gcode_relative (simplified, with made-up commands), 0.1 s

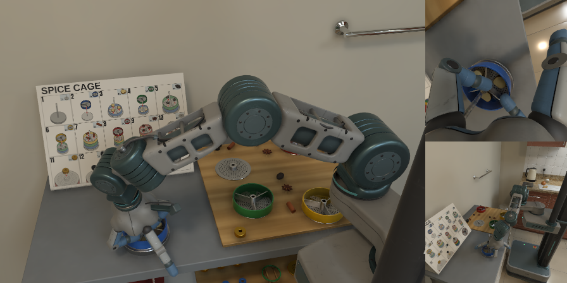R 348 484 36, 24 -15 -96, -39 89 -23, 26, tips 0 -22 128, 123 0 139, 0 23 127, -123 0 139. Base. Camera -318 449 744, 81 -16 -56, -20 -98 -1

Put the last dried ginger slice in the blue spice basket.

G91 G1 X0.0 Y-0.3 Z1.8 A0.0 B0.0 C0.0 S26.8
